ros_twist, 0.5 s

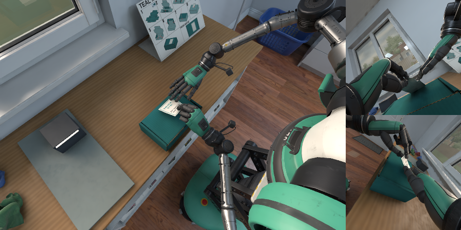R 477 -104 851, 4 23 -97, 18 96 23, 29, tips 56 104 74, 27 143 96, 4 153 102, -17 145 97, -40 123 85. L 434 11 919, 91 -4 -41, -41 0 -91, 0, tips 15 -40 124, 24 -50 125, 6 -51 125, -10 -43 56, -22 -42 51. Base. Camera 248 317 1545, 27 -37 -89, -77 -64 3

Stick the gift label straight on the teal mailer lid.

right_twist: {linear: {x: -0.012, y: 0.054, z: -0.018}, angular: {x: 0.05, y: 0.00, z: 0.00}}
right_gripper: {position: 0.029}
right_thumb: {thumb_x: 0.000, thumb_y: 0.000, thumb_z: 0.000}
right_index: {index_x: 0.000, index_y: 0.000, index_z: 0.000}
right_middle: {middle_x: 0.000, middle_y: 0.000, middle_z: 0.000}
right_ring: {ring_x: 0.000, ring_y: 0.000, ring_z: 0.000}
right_little: {little_x: 0.000, little_y: 0.000, little_z: 0.000}
left_twist: {linear: {x: -0.035, y: -0.001, z: -0.049}, angular: {x: 0.00, y: 0.00, z: 0.00}}
left_gripper: {position: 0.000}
left_thumb: {thumb_x: 0.000, thumb_y: 0.000, thumb_z: 0.000}
left_index: {index_x: 0.000, index_y: 0.000, index_z: 0.000}
left_middle: {middle_x: 0.000, middle_y: 0.000, middle_z: 0.000}
left_ring: {ring_x: 0.000, ring_y: 0.000, ring_z: 0.000}
left_little: {little_x: 0.000, little_y: 0.000, little_z: 0.000}
cmd_vel: {linear: {x: 0.000, y: 0.000}, angular: {z: 0.000}}
